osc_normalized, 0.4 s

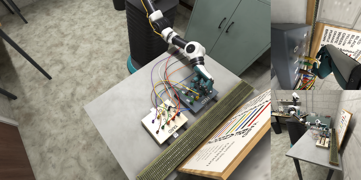R 765 -395 81, 34 -82 -47, 94 33 11, 6, tips 18 32 106, 18 62 108, 6 43 72, -10 40 65, -21 40 57. Base. Camera 829 -791 694, -40 26 -88, 62 78 -5

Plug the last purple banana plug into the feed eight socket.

[-0.431, 0.287, 0.041, 0.587, 0.138, -0.061, 0.90, -0.001, 0.007, -0.002, 0.000, 0.000, 0.000, 0.000, -0.002, 0.009, 0.001, 0.001, 0.011, 0.000, 0.000, 0.000, 0.000, 0.000, 0.000]
